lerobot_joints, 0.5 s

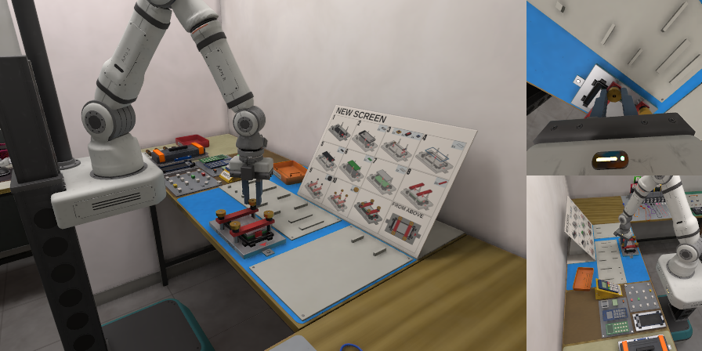R joints 49 31 124 0 25 89, 343 -319 893, 0 0 -100, 67 -74 0, 24. Torso joints 543. Base. Camera -90 -1068 1305, 49 79 -37, 84 -54 -3
{"j1.pos": 48.5, "j2.pos": 31.0, "j3.pos": 124.3, "j4.pos": 0.1, "j5.pos": 24.9, "j6.pos": 89.5, "grip.pos": 22, "t1.pos": 543.3, "forward.pos": 0.0, "left.pos": 0.0, "turn_left.pos": 0.0}

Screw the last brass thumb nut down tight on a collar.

{"j1.pos": 48.7, "j2.pos": 31.1, "j3.pos": 124.3, "j4.pos": 0.6, "j5.pos": 24.7, "j6.pos": 155.3, "grip.pos": 15, "t1.pos": 543.3, "forward.pos": 0.1, "left.pos": 0.0, "turn_left.pos": 0.0}
